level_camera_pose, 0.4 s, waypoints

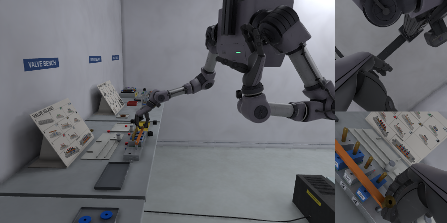R -157 460 1456, 1 100 0, -96 1 -28, 19, tips 16 30 124, 22 64 125, 5 63 125, -12 42 56, -28 39 52. L 196 -28 750, -78 -62 -4, -62 78 -4, 96, tips 15 12 123, 26 -105 124, 5 -106 125, -16 -106 122, -40 -102 103. Base. Camera 545, 0 24 97, 100 -1 0
R461615614501600500404501472019t500500500i500500500m500500500r500500500l500500500 L549493438422438496438578496096t500500500i500500500m500500500r500500500l500500500 B500500500

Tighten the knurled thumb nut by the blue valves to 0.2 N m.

R460615614501600500414500551004t501514496i499493498m500494498l500501499 L549493438422438496438578497096
